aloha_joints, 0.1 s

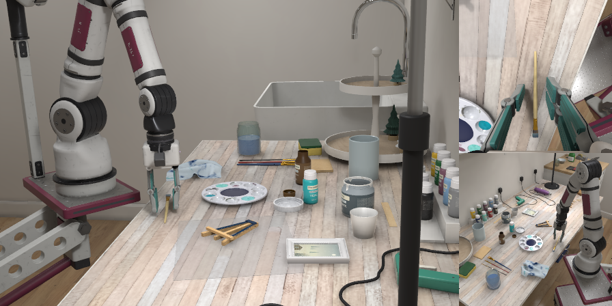R joints 59 14 -15 144 9 23 -140, 424 -286 32, 0 0 -100, -85 53 0, 36. Torso joints 273. Camera -220 -1530 532, 54 80 -27, 82 -57 -4
[1.032, 0.242, -0.264, 2.512, 0.156, 0.398, -2.448, 0.30, 0.273]

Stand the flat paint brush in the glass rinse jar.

[1.039, 0.254, -0.256, 2.517, 0.167, 0.381, -2.458, 0.30, 0.273]
